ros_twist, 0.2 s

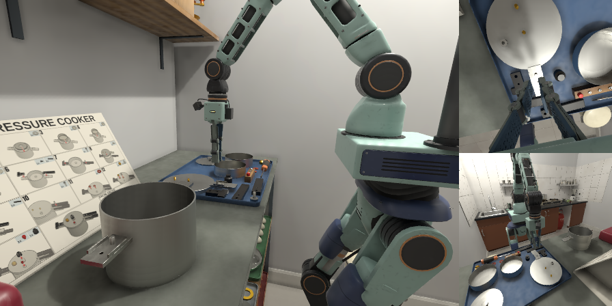R 481 -43 923, 0 1 -100, 0 -100 -1, 16. Base. Camera 235 719 1124, 25 -94 -23, -97 -26 2

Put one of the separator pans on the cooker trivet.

twist: {linear: {x: -0.011, y: -0.265, z: -0.047}, angular: {x: 0.00, y: 0.00, z: 0.00}}
gripper: {position: 0.016}
cmd_vel: {linear: {x: 0.000, y: 0.000}, angular: {z: 0.00}}
